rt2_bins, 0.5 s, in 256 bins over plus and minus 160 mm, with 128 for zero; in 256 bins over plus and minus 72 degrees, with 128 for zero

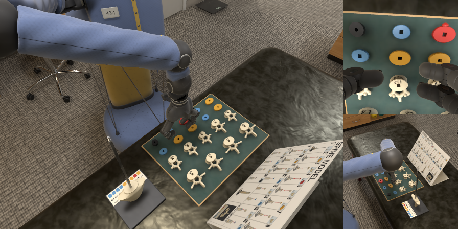R 620 39 763, 0 0 -100, -30 95 0, 45, tips 0 -34 159, 15 33 160, -15 33 160. Base. Camera 1097 -186 1551, -56 23 -79, 41 91 -3

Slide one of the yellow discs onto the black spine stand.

0 126 123 95 127 128 130 180 128 128 128 128 128 128 128 128 128 128 128 128
